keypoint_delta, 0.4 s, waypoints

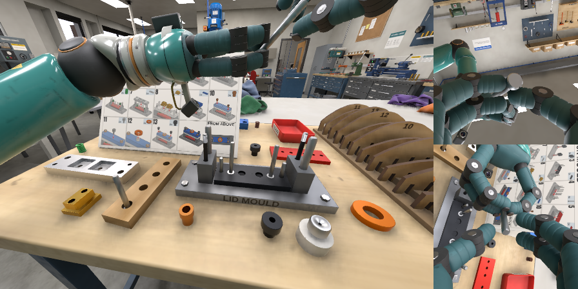R 91 -53 201, -57 65 50, -10 -66 74, 21, tips 0 -19 145, 12 18 146, -12 18 146. L 63 -27 218, 99 -13 -4, 1 -19 98, 1, tips 0 11 129, 12 -8 131, -12 -6 130. Base. Head 8 28. Camera 1067, 0 47 88, 100 0 0

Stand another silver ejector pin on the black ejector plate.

R500500500499490512502510489t500509500i500492500m500492500 L499500501501501493501500502t500497499i500503499m500500500 B500500500 E502503
